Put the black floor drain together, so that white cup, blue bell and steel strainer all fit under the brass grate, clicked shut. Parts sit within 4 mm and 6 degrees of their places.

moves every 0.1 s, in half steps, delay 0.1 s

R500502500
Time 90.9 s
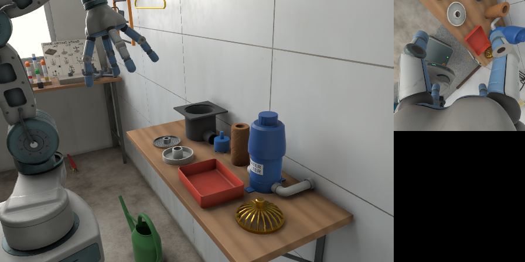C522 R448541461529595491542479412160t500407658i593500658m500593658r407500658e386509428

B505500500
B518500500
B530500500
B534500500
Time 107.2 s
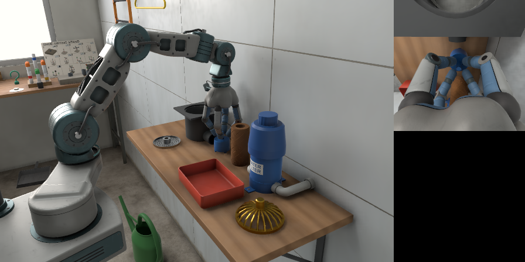C522 R516604497501600500595499469023t500479658i522500657m500521658r479500657e453525464

Rt500505500i496500500m500495500r505500500
Rt500505500i496500500m500495500r505500500
Rt500506500i496500500m500494500r505500500
Rt500501500i496500501m500499500r505500500
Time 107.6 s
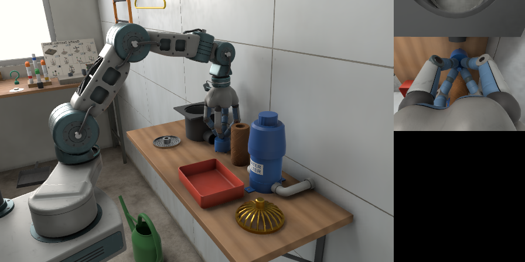C522 R516604497501600500595499469012t500485658i517500657m500516658r484500658e453525464

Ri496500500r500500499
Rt500504498i498500499m500494497r504500498
Rt500508496i494500496m500489495r508500495
Rt500510495i491500494m500486493r513500493
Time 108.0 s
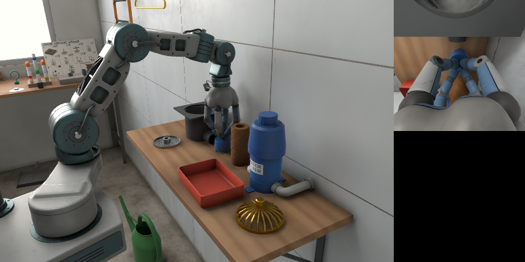C522 R516604497501600500595499469010t500486658i515500658m500515658r485500658e453525464

Rt500508497i492500496m500489495r510500496
Ri493500496r509500496
Rt500507497
hold
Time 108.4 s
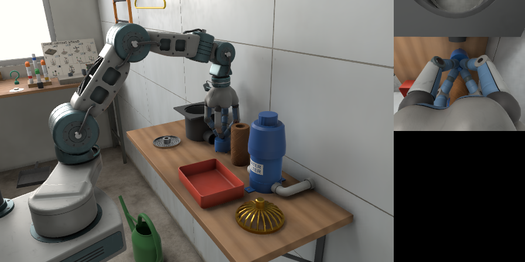C522 R516604497501600500595499469009t500487658i515500657m500515658r486500658e453525464

hold
R500496500
R500488500
R500474500
R498458499
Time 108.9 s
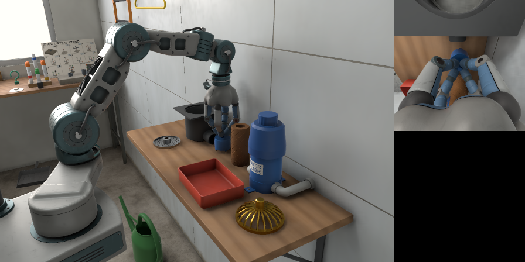C522 R516602497501600500595499469009t500487658i515500657m500515658r486500658e453525463

R499440502
R496428505
R492420514
R485416526t500508496i492500496m500487494r511500495
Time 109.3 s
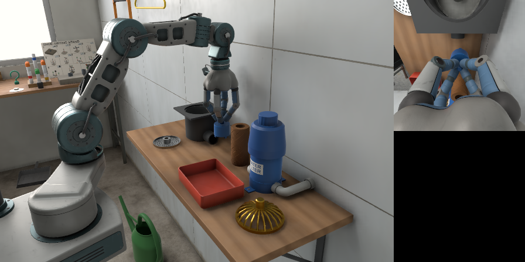C522 R515589498501600500595499469009t500487658i515500657m500515658r486500658e452522462

R476426544i490500495m500486493r512500494
R468442561t500509495m500485492r513500493e505512526
R460460575499500502500e505520536
R456476580e503516538
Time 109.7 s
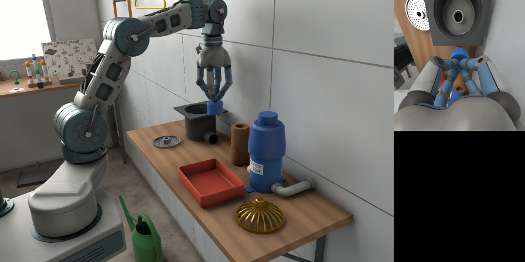C522 R510573508501600500595499469009t500487658i515500657m500514658r486500658e452522465

R455492581i489500495e499514540
R461502571
R466508557
R476514544
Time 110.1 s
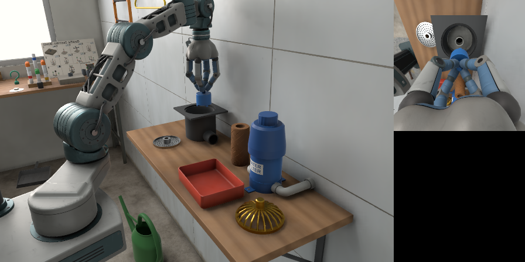C522 R501571525501600499595499469008t500487658i514500657m500514658r486500657e452525474

R486516527
R493512515
R496508505
hold
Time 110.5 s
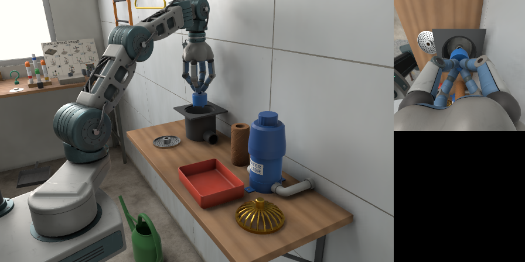C522 R498573530500600500595500469008t500487658i514500657m500514658r486500657e452527478

hold
hold
R500508500
R500514500
R498528499
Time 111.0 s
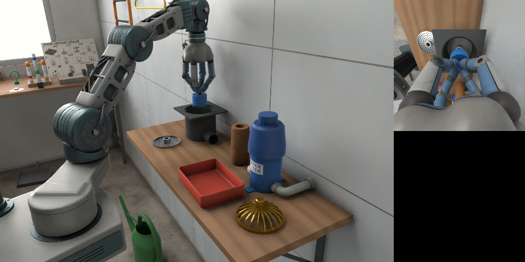C522 R498574530500600500595500469008t500487658i514500657m500514658r486500657e452527478

R500540497
R500546500
R500546500e494496495
R500546500e494488495
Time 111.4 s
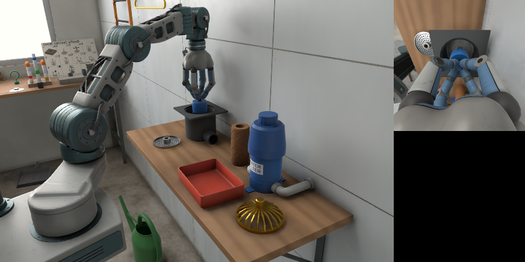C522 R498581530500600500595500469008t500487658i514500657m500514658r486500657e450528477

R501544498
R500544500
R500544500
R500532500
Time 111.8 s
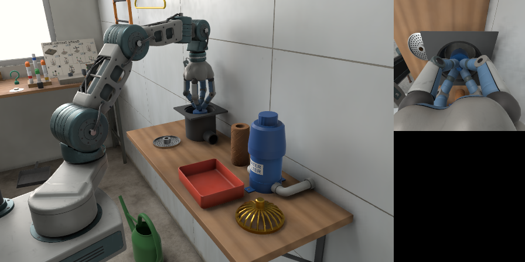C522 R498591530500600500595500469008t500487658i514500657m500514658r486500657e449527477

R500518500
hold
hold
Rt500507497i492500496m499489495r509500496
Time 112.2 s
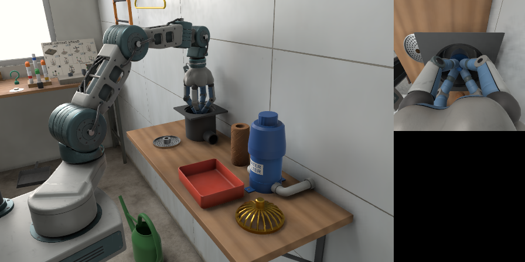C522 R498595530501600500595499469008t500487658i514500657m500514658r487500657e449527477

Rt500502499i497500498m500496498r503500498
R500506500500502500500t500499500i501500500m500501500r499500500
Rt500497500i503500500m500503500r497500500
R500500500t500495500i505500500m500505500r495500500
R500490500t500483499i517500500m500516499r483500499
R501472498t500485500i514500500r485500500
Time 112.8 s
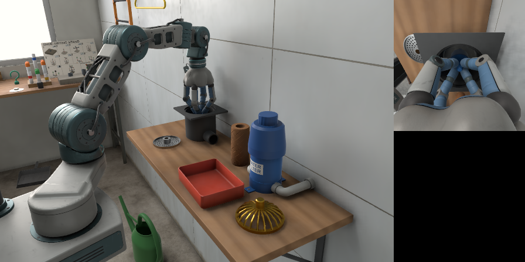C522 R498595530501600500595499468014t500484658i517500657m500517658r484500658e449527477

R498460496t500490500i510500500m500510499r489500500
R488462493i503500500r496500500
R471470485503500500500
R444480472511500496500
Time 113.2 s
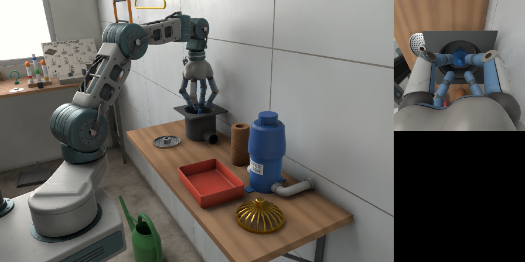C522 R497588529501600500595499468041t500470658i530500657m500530657r470500657e448525476

R421490459520498490500
R407504451527498485500
R405522447532500484500
R411544449532500484500
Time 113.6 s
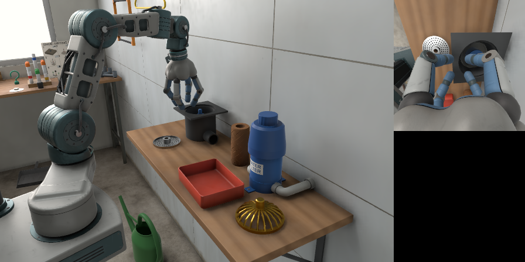C522 R482585522508599514595497469041t500470658i530500657m500530657r470500657e428514461

R423560456531500486500
R445568470524500488500
R466566482517500491500
R485550491509500495500
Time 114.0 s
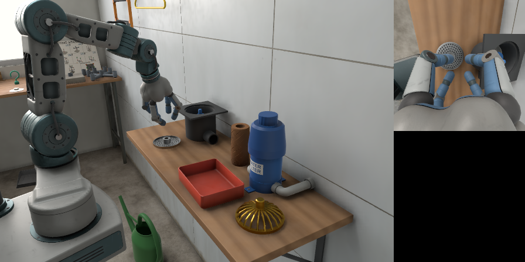C522 R466596514518592536595494468041t500470658i530500657m500530657r470500657e407509445

R494532495504500498500
R500518497503500500500
R501510498
hold
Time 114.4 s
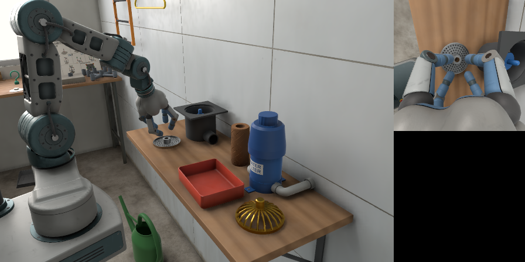C522 R464603513521589540594493468041t500470658i530500657m500530657r470500657e406509444

hold
hold
R500508503493500502500
R502516507485500503500
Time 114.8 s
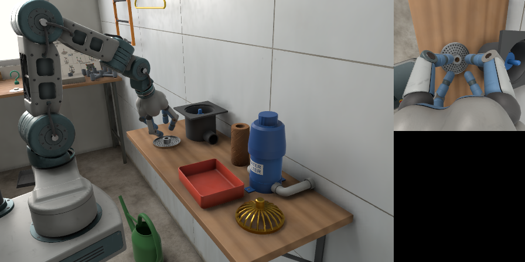C522 R464604513520589540594493468041t500470658i530500657m500530657r470500657e406509444

R506520512477502507500
R508522516470502510500
R509522517470500510500
R508522516471500508500
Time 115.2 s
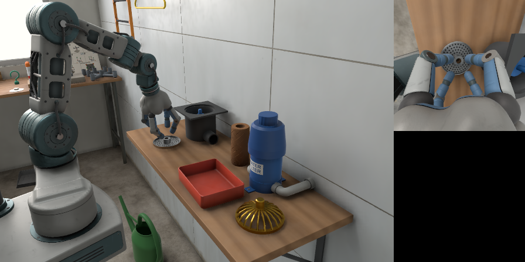C522 R465608515515596523595493468041t500470658i530500657m500530657r470500657e412511451

R504520511475502506500
R502522507480502507500
R503526502488500506500
R503528500494500501500
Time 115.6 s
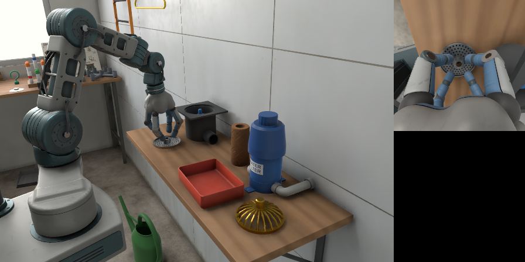C522 R466612517510599506595493469041t500470658i530500657m500530657r470500657e419514462

R500524500
R497516500500500500500
R500510500
hold
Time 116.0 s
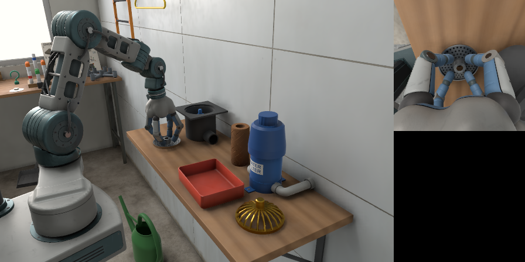C522 R466616517510599504595492469041t500470658i530500657m500530657r470500657e421516464

hold
R500504500t500506500i496500500m500496500r505500500
R501506498
Ri496500500m500496500
Rt500505500i496500500m500496500r505500500
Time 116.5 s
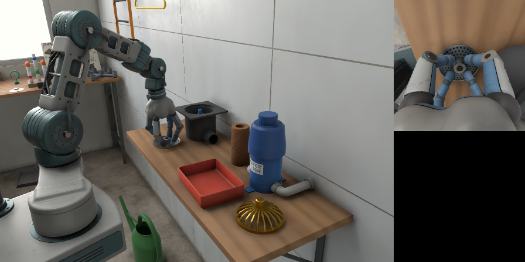C522 R466616517509599505595492469035t500474658i528500657m500528657r473500657e421516464

Rt500505500i496500500m500496500r505500500
Rt500505500i496500500m500496500
R502504501t500499500i496500500m500496500r505500500
Ri496500500m500501500r505500500
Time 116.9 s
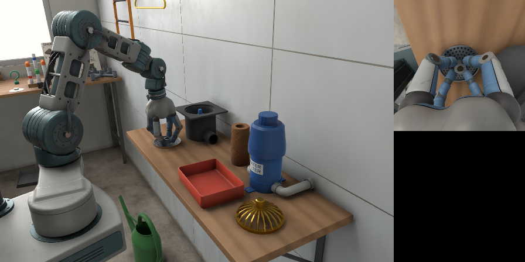C522 R466616517509599505595493469026t500480658i524500657m500524658r478500657e421516464

Rt500501500i499500500m500499500r501500500
Rt500506498i494500497m500493497r505500497
Rt500510496i488500494m500487494r511500494
Rt500511495i484500492m500483492r515500492
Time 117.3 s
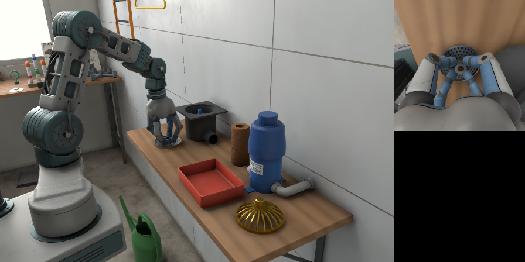C522 R466616517510599505595492469025t500480657i523500658m500524658r479500658e421516465

Rt500509496
R500494500
R500484500r513500494e489500494
R500468500
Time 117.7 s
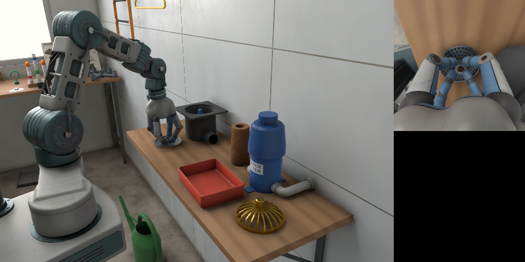C522 R466616517510599505595492469022t500482657i522500657m500523657r481500656e421516464

R498452499
R501432498
R501418498
R502410501
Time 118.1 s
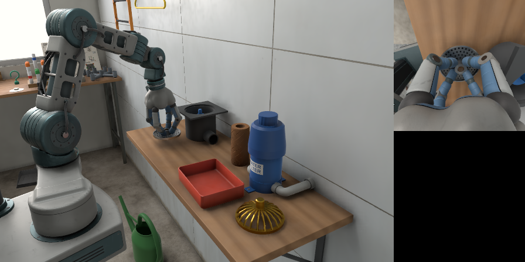C522 R466606517510599505595492469022t500482657i522500657m500523657r481500656e418514461

R505412504
R520428507
R536448515
R565472527
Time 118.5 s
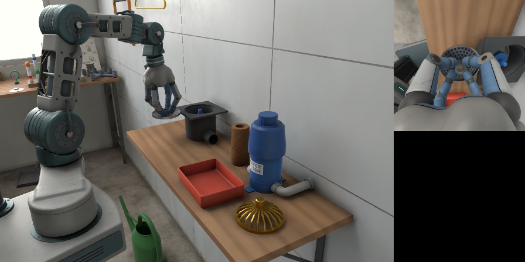C522 R468587517510599505595492469022t500482657i522500657m500523657r481500656e417512458

R585488538
R591500540
R584508535
R569512528
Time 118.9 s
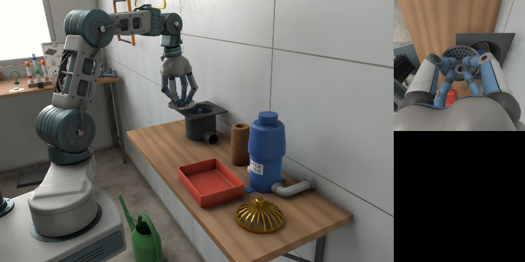C522 R484583524509599504595492469022t500482657i522500657m500523657r481500656e431516467

R554512522
R533510516
R518510509
R509506505
